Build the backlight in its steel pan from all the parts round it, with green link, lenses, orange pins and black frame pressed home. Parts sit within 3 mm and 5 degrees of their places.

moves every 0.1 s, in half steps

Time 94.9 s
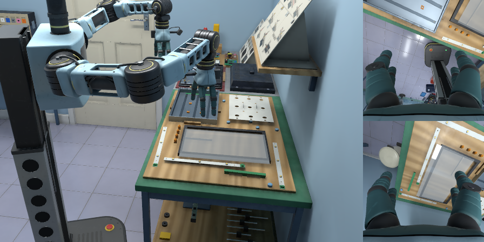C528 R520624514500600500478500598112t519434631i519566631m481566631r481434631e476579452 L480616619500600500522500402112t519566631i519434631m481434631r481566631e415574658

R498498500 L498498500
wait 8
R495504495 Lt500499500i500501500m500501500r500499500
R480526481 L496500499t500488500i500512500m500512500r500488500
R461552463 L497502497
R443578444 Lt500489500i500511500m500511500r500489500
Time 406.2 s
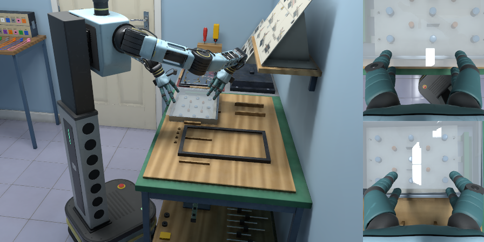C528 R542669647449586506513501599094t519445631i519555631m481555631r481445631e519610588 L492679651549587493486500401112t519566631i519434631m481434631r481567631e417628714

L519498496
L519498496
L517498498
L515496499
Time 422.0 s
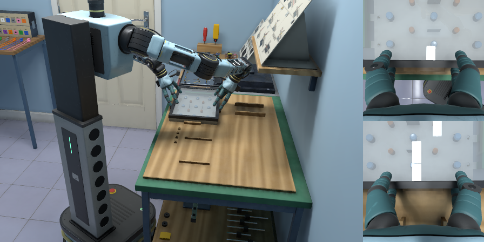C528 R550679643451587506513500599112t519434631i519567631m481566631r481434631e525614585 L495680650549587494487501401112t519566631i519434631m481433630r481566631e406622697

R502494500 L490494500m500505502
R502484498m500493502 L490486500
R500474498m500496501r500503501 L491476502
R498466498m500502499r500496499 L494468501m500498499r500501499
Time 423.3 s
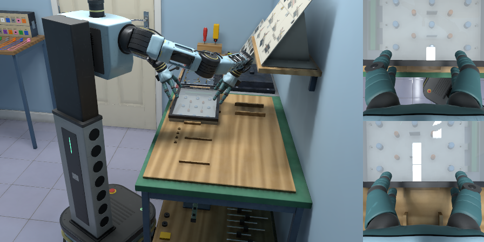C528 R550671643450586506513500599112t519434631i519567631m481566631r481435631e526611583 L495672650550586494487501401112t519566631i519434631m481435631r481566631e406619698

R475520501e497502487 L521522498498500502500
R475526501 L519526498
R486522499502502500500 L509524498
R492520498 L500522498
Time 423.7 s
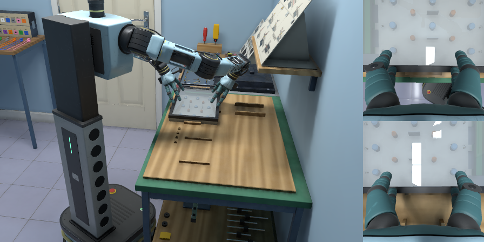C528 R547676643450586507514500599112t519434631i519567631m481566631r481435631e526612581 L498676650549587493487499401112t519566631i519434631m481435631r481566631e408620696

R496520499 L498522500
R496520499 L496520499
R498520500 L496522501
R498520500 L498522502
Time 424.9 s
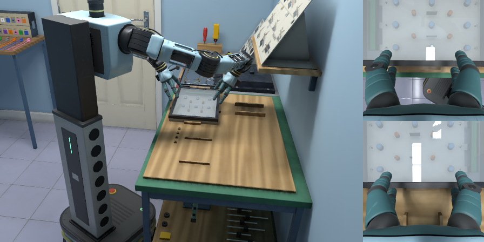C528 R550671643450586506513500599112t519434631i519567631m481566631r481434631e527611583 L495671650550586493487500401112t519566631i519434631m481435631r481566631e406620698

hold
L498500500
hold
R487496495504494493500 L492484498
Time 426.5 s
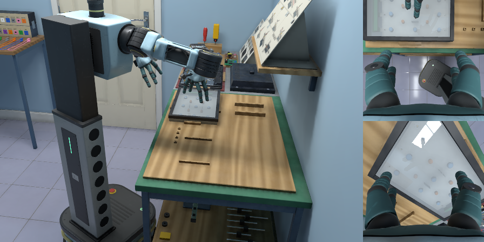C528 R519665628500600501440499580112t519434631i519567631m481566631r481434631e525601552 L470649638550586493487500401112t519566631i519434631m481433631r481566631e400613705

hold
hold
hold
R500474484
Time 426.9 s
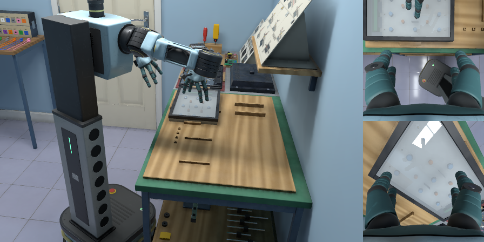C528 R519665628500600500439500580112t519434631i519567631m481566631r481434631e525601552 L470649638550586493487500401112t519566631i519434631m481433631r481566631e400613705

R504446464
R509416443
R511402431
R509402432
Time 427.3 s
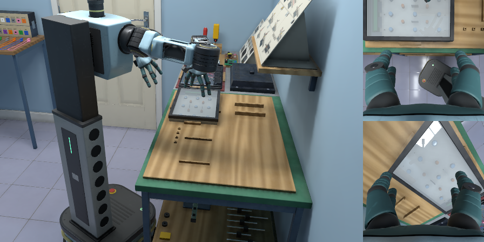C528 R521652618500600501440499580112t519434631i519567631m481566631r481434631e522592543 L470649638550586493487500401112t519566631i519434631m481433631r481566631e400613705

R507414440
R502444462
R500470480
R499490494
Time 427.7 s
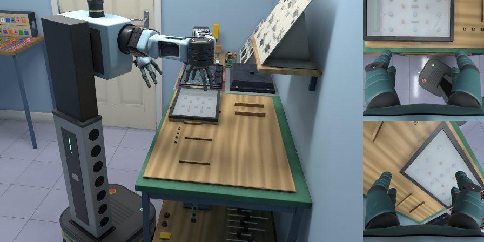C528 R522643612500600501439500580112t519434631i519567631m481566631r481434631e517585536 L470649638550586493487500401112t519566631i519434631m481433631r481566631e400613705

hold
hold
hold
hold
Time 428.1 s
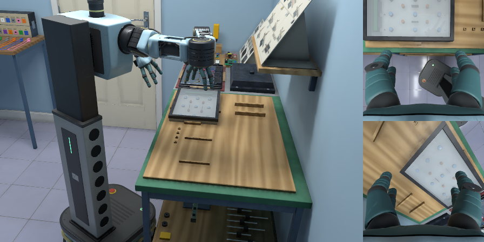C528 R522643612500600500440500580112t519434631i519567631m481566631r481434631e517584536 L470649638550586493487500401112t519566631i519434631m481433631r481566631e400613705

hold
hold
hold
hold
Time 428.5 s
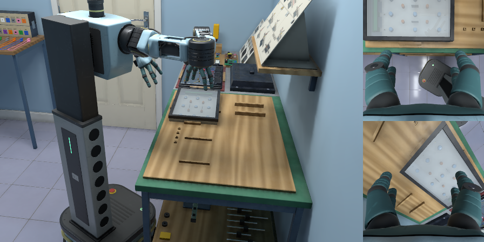C528 R522643612500600500440500580112t519434631i519567631m481566631r481434631e517585536 L470649638550586493487500401112t519566631i519434631m481433631r481566631e400613705

done
